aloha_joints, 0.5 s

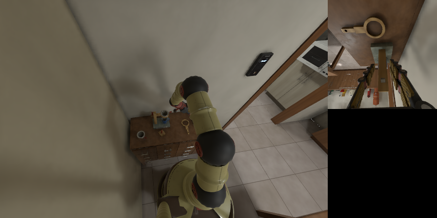R joints -4 29 40 83 -62 50 142, 607 -148 153, 3 -67 -74, 100 4 0, 48. Torso joints 398. Camera 53 185 1020, 59 -7 -81, -11 -99 0
[-0.065, 0.505, 0.702, 1.440, -1.078, 0.869, 2.482, 0.36, 0.398]

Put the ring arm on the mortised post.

[0.091, 0.552, 0.566, 1.503, -0.461, 0.541, 1.839, 0.24, 0.398]
